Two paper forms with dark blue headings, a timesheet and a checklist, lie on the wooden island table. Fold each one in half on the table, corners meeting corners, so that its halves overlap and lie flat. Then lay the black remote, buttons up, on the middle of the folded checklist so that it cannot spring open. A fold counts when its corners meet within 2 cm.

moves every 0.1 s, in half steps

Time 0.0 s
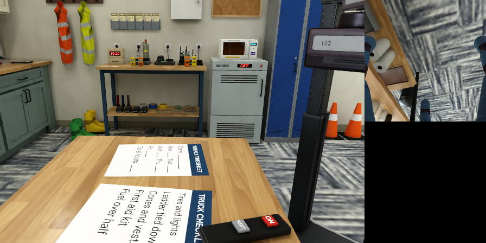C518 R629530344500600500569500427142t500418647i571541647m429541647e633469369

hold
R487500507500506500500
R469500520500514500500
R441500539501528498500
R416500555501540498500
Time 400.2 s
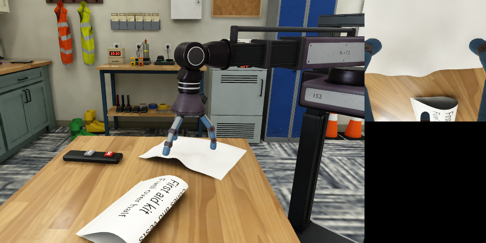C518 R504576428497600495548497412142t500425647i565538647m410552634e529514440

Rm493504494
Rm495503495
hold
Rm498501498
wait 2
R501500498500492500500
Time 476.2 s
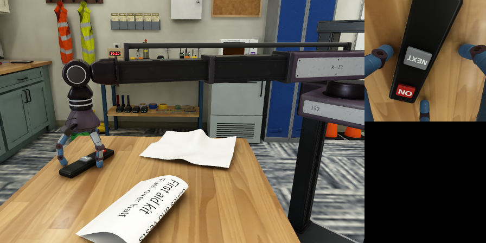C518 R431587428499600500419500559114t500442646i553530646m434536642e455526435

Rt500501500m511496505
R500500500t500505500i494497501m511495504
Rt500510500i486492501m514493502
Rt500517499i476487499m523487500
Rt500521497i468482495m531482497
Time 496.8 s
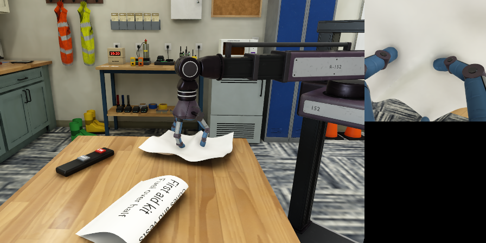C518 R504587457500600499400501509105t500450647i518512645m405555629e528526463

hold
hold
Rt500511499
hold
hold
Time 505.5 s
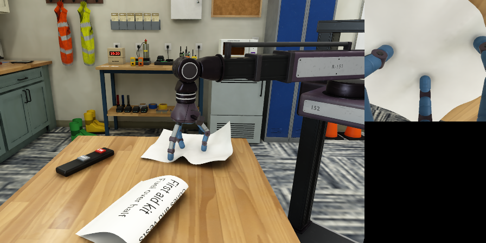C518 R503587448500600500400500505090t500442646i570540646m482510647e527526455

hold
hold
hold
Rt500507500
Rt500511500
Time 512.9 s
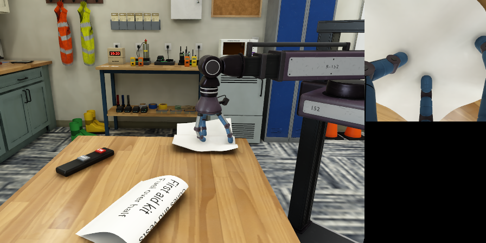C518 R522587472500600499520500402077t500463646i571541646m484511645e547526476

hold
hold
hold
Rt500479501
Rt500476500
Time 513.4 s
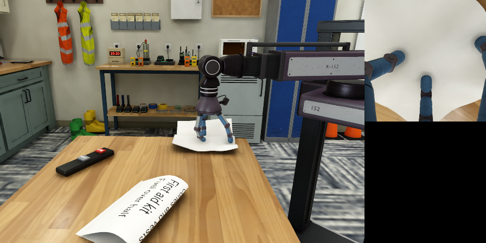C518 R522587472500600500520500402084t500452647i571541646m484511645e547526476

Rt500478500
hold
hold
hold
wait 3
R499500502490498502500
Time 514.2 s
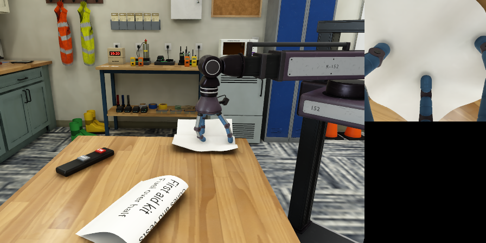C518 R522587472500600499520500402094t500437647i571541646m484511645e547526476

R499498502478496502500
R500496504469496504500
R501492503469496504500
R502492501478496504500
R500496500490498502500
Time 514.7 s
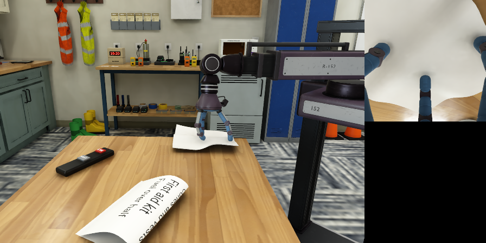C518 R522586472497598480523481405094t500437647i570540646m482510646e549526485

hold
hold
hold
hold
R500502500
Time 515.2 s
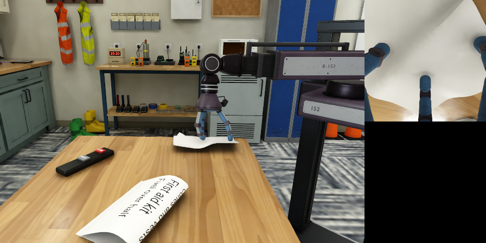C518 R522586472497598480523481405094t500437647i570540646m482510646e549526485

R500506500
R500510500
hold
hold
R500502500
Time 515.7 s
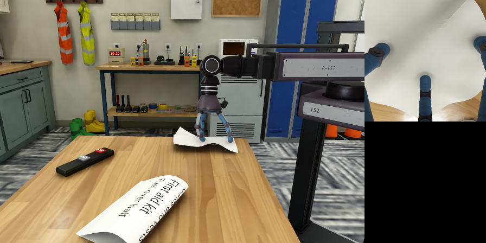C518 R522588472497598480523481405094t500437647i570540646m482510646e549527485

hold
hold
hold
Rm499500501
R500498500496500500500
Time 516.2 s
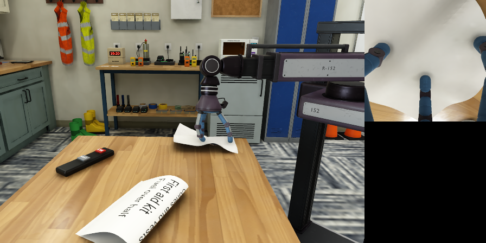C518 R522588472497598480523481405094t500437647i570540646m482510646e549528486

R502492501484498501500m498501501
R504486502474496502500
R504486502478498502500m499500500
R502492501487498502500m501500500
hold
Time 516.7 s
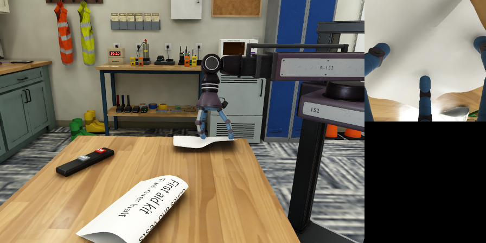C518 R523586472496594467525469408095t500437647i570540646m481511647e550528491

R500500500
hold
hold
R500504500
R500512500e498512499
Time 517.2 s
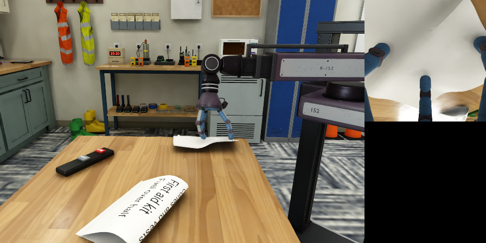C518 R523586472496594467525469408094t500437647i570540646m482511647e550528492

R500518500e498518499
R500516500
hold
hold
Rm500499499
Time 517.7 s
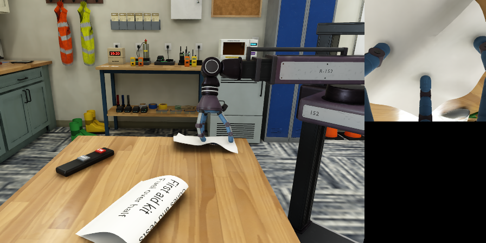C518 R523588472496594467525469408094t500437647i570540646m482511647e550530492

hold
Rm500498499
Rm500499500
hold
Rm500501501
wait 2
Rm500502501
R500496500496500498500
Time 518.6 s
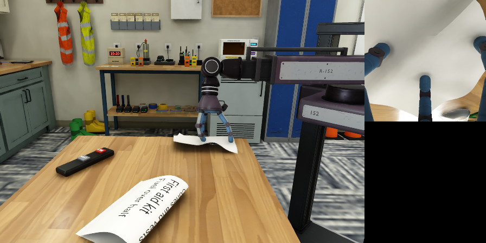C518 R523588472496594467525469408094t500437647i570540646m482510647e550530492

R498488504485500499500m499502501
R497482505478500500500
R497484505481500501500m500499500
Rm500499499
R500498500
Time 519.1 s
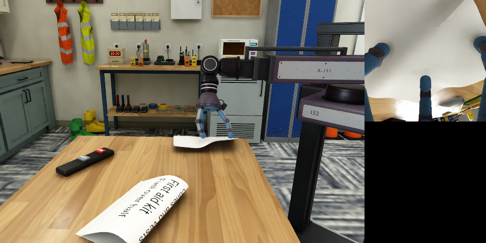C518 R523586472496590457525459412094t500437647i570540646m482511647e550530497

hold
hold
hold
R500504500
R500514500e499514502
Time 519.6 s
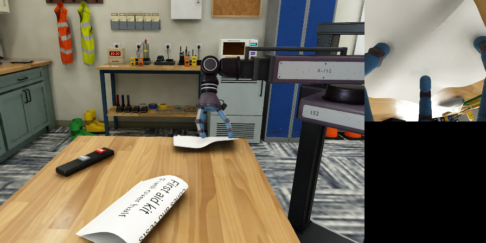C518 R523586472496590457525459412094t500437647i570540646m482511646e550530497

R500522500e499522502
R500520500e500520500
hold
hold
hold
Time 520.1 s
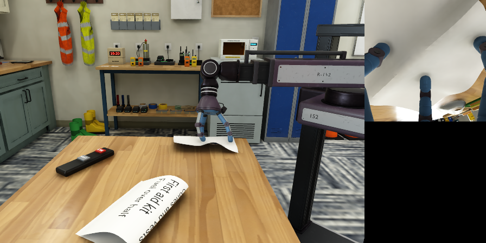C518 R523589472496590457525459412094t500437647i570540646m482511646e550533497

hold
R500488500487500500500
R499478502477500501500
R499478502478500502500
hold
